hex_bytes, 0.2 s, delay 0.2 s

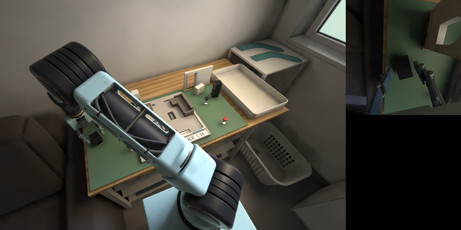R -404 663 398, 0 100 -1, 71 0 71, 65. Base. Camera 730, 0 78 63, 100 0 0

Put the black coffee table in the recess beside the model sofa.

80180281C800800800883800800800
